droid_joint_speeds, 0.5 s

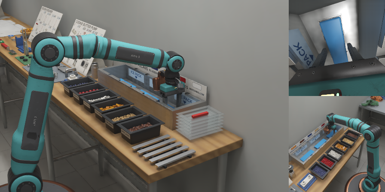R joints -46 10 96 0 73 -103, 546 496 39, 0 0 -100, -51 -86 0, 65. Camera 1153 -1058 782, -40 83 -38, 90 43 -1

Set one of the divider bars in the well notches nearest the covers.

[0.19, -0.14, -0.13, 0.12, 0.19, 0.35, 0.41]
